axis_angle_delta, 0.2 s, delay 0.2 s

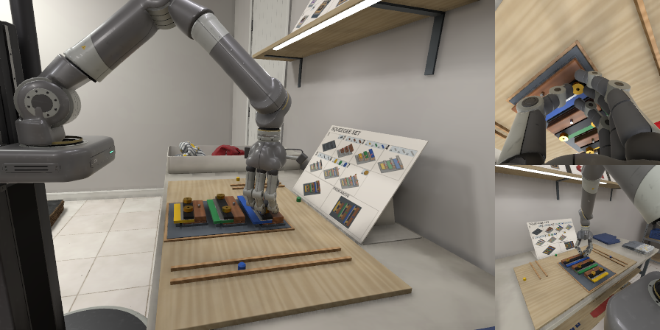R 615 -111 72, 1 1 -100, -56 -83 -1, 18, tips 0 -20 175, 30 4 177, 0 21 178, -30 5 177. Base. Camera 448 -776 341, 16 96 -23, 99 -16 4

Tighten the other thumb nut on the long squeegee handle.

position: 0.0 -0.1 0.0; rotation: 0.00 0.00 -1.00 51.3; gripper: 0.3; thumb: 0.0 0.6 -0.2; index: 0.0 0.0 0.0; middle: 0.0 -0.7 -0.2; ring: 0.0 0.0 0.0
base: 0.0 0.0 0.0
